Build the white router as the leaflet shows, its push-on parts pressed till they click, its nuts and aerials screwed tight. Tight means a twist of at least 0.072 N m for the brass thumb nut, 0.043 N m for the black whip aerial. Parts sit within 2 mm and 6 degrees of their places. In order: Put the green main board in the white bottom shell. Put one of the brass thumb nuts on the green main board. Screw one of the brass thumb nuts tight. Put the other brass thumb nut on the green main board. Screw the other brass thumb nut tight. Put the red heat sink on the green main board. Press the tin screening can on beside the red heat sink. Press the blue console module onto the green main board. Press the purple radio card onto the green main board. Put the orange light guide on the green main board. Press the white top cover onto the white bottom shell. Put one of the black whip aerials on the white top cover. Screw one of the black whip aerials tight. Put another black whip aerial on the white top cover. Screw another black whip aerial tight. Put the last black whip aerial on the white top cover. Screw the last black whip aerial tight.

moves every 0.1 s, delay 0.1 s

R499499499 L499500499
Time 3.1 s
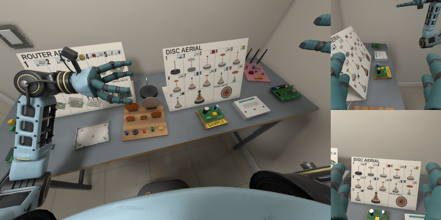C554 R583524314463523590593500538112t519434631i519566631m481566631r481434631e617585255 L473559319599507514514493401112t519566631i519434631m481434631r481566631e403602253

L495501496500498500500
L487502493500495500500
L476504487500491500500
L467506483500487500500
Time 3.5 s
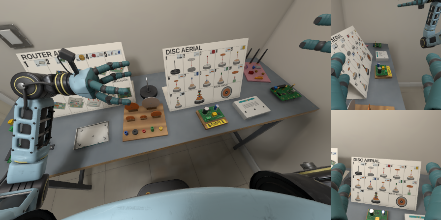C554 R583524315463523590593501538112t519434631i519566631m481566631r481434631e617585255 L470559317598507518519493402112t519566631i519434631m481434631r481566631e401603249

L459507479500484500500
L453509476500482500500
R500500498 L448510474500480500500
L445511472500478500500
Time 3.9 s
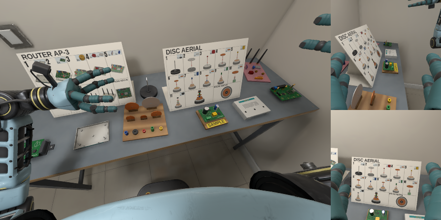C554 R583524315463523590593500538112t519434631i519566631m481566631r481434631e617585255 L457562311593507536537493407112t519566631i519434631m481434631r481566631e399605232

L443511471500477500500
L442512471500477501500
L442512471500477501500
L443512472500478501500
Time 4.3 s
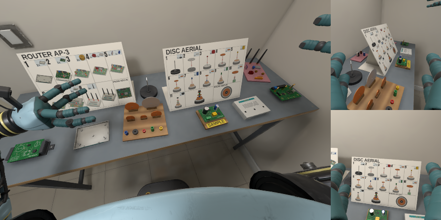C554 R583524315463523590593500538112t519434631i519566631m481566631r481434631e617585255 L439565304581507558558493419112t519566631i519434631m481434631r481566631e407608213

L447511474500479500500
L451511476500481500500
L457509479499483500500
L464508482499486500500
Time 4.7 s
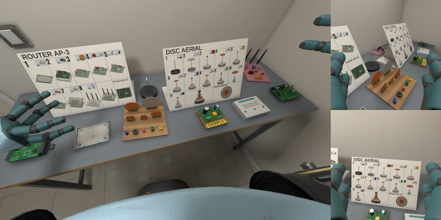C554 R583524315463523590593500538112t519434631i519566631m481566631r481434631e617585255 L423568297567507574574494433112t519566631i519434631m481434631r481566631e417609203

L474505487500489500500
L484503492
L492502497500497500500
L497501499
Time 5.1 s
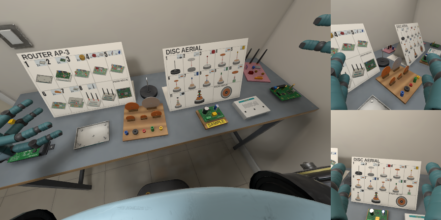C554 R583524315463523590593500538112t519434631i519566631m481566631r481434631e617585255 L416570294560507580580494440112t519566631i519434631m481434631r481566631e421610200

hold
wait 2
R500497499 L500497499
R499490500e500491500 L500491499e501492501
R499481500e500482500 L500482499e501482501
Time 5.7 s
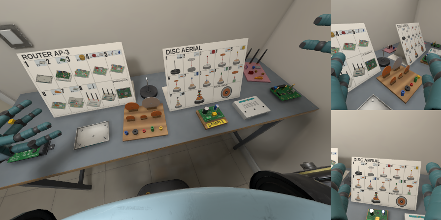C554 R583523315463523590593501538112t519434631i519566631m481566631r481434631e617585255 L416569294560507580580493440112t519566631i519434631m481434631r481566631e420609200

R499472500e501472500 L499472500e500474501
R500466499e502466501 L499466500e497470501
R500464499e503465501 L499464499e496469501
R500466499e502466501 L500466499e498470501
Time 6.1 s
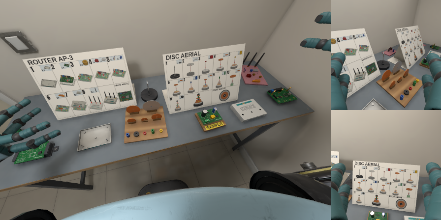C554 R583522315463523590593500538112t519434631i519566631m481566631r481434631e618584255 L416568294560507580580493440112t519566631i519434631m481434631r481566631e420609200

R500469499e501470500 L500469499e500470500
R500473499e498474499 L500473500e503471499
R500480499e496481498 L500481500e505474498
hold
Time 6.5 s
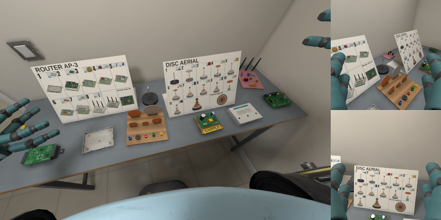C554 R583523315463523590593500538112t519434631i519566631m481566631r481434631e618584255 L416569294560507580580493440112t519566631i519434631m481434631r481566631e420609200

hold
L499498499
R499499500
hold
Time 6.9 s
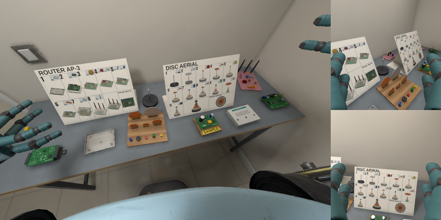C554 R583524315463523590593500538112t519434631i519566631m481566631r481434631e617585255 L416570294560507580580493440112t519566631i519434631m481434631r481566631e421610200

hold
hold
B502498499
B507492496
B515482491
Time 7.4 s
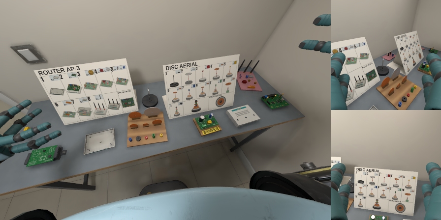C554 R583523315463523590593500538112t519434631i519566631m481566631r481434631e618585256 L416570294560507580580493440112t519566631i519434631m481434631r481566631e421610201

B524471487
B531462483
B536456479
B540451477
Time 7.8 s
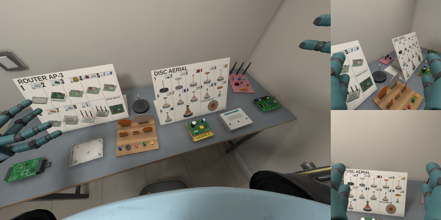C554 R583524315463523590593500538112t519434631i519566631m481566631r481434631e617585255 L416570294560507580580493440112t519566631i519434631m481434631r481566631e421610200

B542449476
B541449476
B538452477
B535457480
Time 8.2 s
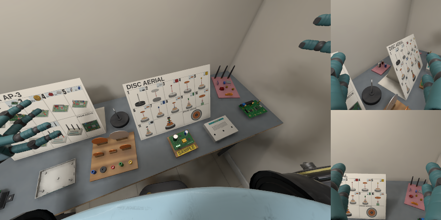C554 R583524315463523590593501538112t519434631i519566631m481566631r481434631e617585254 L416570294560507580580493440112t519566631i519434631m481434631r481566631e420610199

B529465484
B522474488
B513484492
hold
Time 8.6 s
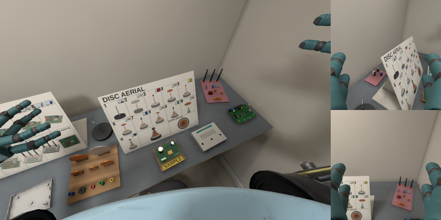C554 R582524314463523590593501538112t519434631i519566631m481566631r481434631e616585254 L415570293560508580580493440112t519566631i519434631m481434631r481566631e419609199

hold
L498500497
hold
hold
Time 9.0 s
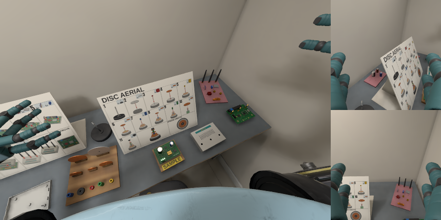C554 R583523315463523590593500538112t519434631i519566631m481566631r481434631e618585256 L416570294560507580580493440112t519566631i519434631m481434631r481566631e421610201

hold
hold
hold
hold
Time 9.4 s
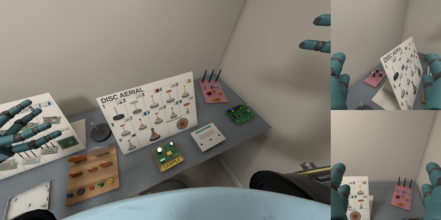C554 R583524315463523590593501538112t519434631i519566631m481566631r481434631e617585255 L416570294560507580580493440112t519566631i519434631m481434631r481566631e420610200

hold
hold
hold
hold
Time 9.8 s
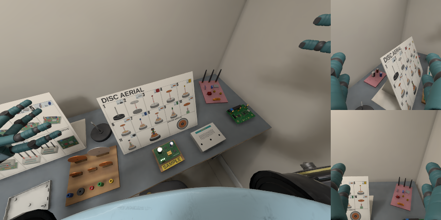C554 R583524315463523590593500538112t519434631i519566631m481566631r481434631e617585255 L416570294560507580580493440112t519566631i519434631m481434631r481566631e421610200

R499498501501499500500
R498495505503498500500
R497492509506496500500
R496489514509495500500
R495486518512494501500e497505501
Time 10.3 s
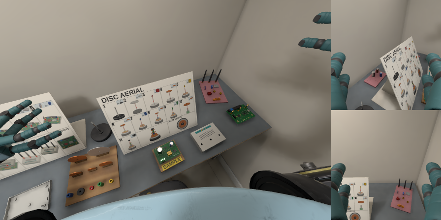C554 R582522316461520590592499540112t519434631i519566631m481566631r481434631e617585256 L416570294560507580580493440112t519566631i519434631m481434631r481566631e421610200

R495482522515494501500e497506501
R496480525519494501500e495507501
R498478529522495501500e494508501
R501477533525496502500e493510501
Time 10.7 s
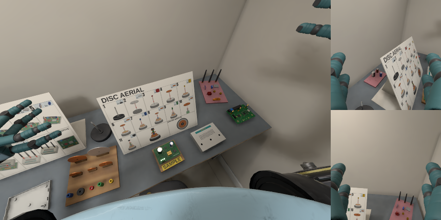C554 R581517324455506589589493545112t519434631i519566631m481566631r481434631e616587256 L416570294560507580580493440112t519566631i519434631m481434631r481566631e421610200

R504477537527498502500e493510502
R508479539530501502500e492512502
R512481541532505502500e491513503
R517486543533510502500e490514502
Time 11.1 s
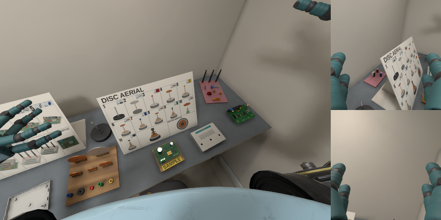C554 R582509335453480586588481544112t519434631i519566631m481566631r481434631e614589257 L416570294560507580580493440112t519566631i519434631m481434631r481566631e421610200

R521493543533515502500e488515502
R525501543533521502500e487516502
R528511541532527502500e487516501
R530522538531533501500e486516501
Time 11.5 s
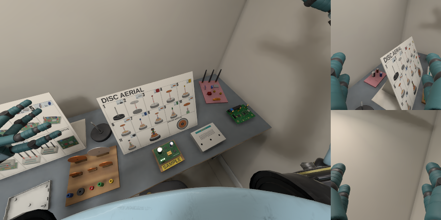C554 R589506349466451580593471522112t519434631i519566631m481566631r481434631e611594258 L416570294560507580580493440112t519566631i519434631m481434631r481566631e421610200

R530534532528538500500e486516500
R526546525526543498500e485517500
R519557517523548495500e485516501
R502562507523548487500e488512502
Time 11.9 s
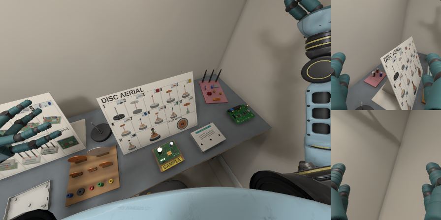C554 R598515359495428569592470475112t519434631i519566631m481566631r481434631e607598257 L416570294560507580580493440112t519566631i519434631m481434631r481566631e421610200

R473555497524538475500e496503503
R443543492522519461500e506492505
R423534493516500451500e515482506
R418537500505486444500e521474506
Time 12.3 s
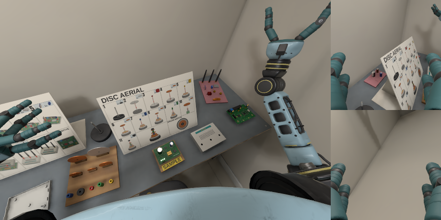C554 R590531358496414550566460436112t519434631i519566631m481566631r481434631e607598258 L416570294560507580580493440112t519566631i519434631m481434631r481566631e421610200

R423548507494481441500e524469506
R435565514485482440500e525466506
R450581519479487439500e524464506
R465598520476492438500e522463507
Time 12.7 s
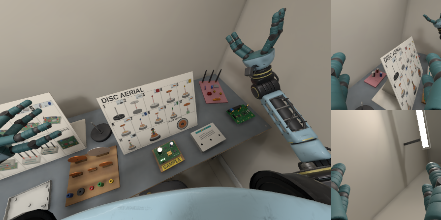C554 R565546361440435547541425448112t519434631i519566631m481566631r481434631e614589260 L416570294560507580580493440112t519566631i519434631m481434631r481566631e421610200

R481612518476497435500e520462507
R496624511480500432500e517463508
R511631501488498427500e515462509
R524630488499490422500e512464511
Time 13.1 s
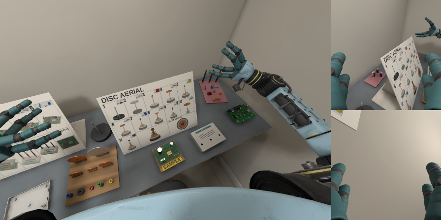C554 R557582366415498552483406469112t519434631i519566631m481566631r481434631e619579262 L416570294560507580580493440112t519566631i519434631m481434631r481566631e421609200

R532617476510476419500e510463513
R536591469519461422500e507467515
R536559469523450431500e504471516
R534532473523444442500e501477516
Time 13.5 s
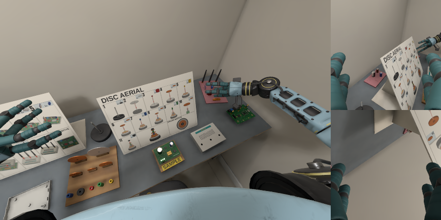C554 R566619359429561536431450448112t519434631i519566631m481566631r481434631e621569267 L416570294560507580580493440112t519566631i519434631m481434631r481566631e421610200

R533514477520443452500e500481513
R533504481516445459500e499484512
R534498484511448464500e499485510
R535494487508453467500e499487509
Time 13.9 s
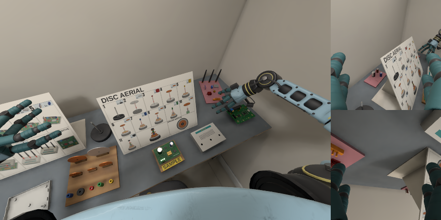C554 R577626352454587517461497408112t519434631i519566631m481566631r481434631e621563270 L416570294560507580580493440112t519566631i519434631m481434631r481566631e421610200

R536491489505457471500e499488508
R535489490503462474500e499490507
R532488491501466477500e500489504
R529487492499471480500e500490503
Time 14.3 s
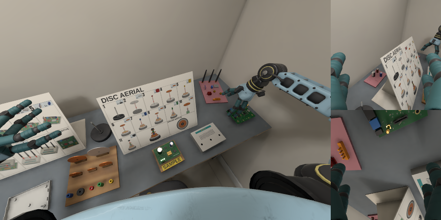C554 R589624348478597506506508401112t519434631i519566631m481566631r481434631e621560271 L416570294560507580580493440112t519566631i519434631m481434631r481566631e421610200

R525488494499476483500
R521489495498481487500
R516491495498485490500
R512493496498490493500
